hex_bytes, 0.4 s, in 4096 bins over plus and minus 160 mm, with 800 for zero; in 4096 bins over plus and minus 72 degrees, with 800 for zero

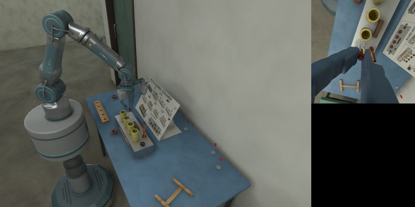R -142 713 897, 1 100 0, 85 -1 53, 10. Base. Camera 1009, 1 60 80, 100 -1 0

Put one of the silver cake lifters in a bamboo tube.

BD08AC9338018007F3FEA800800800
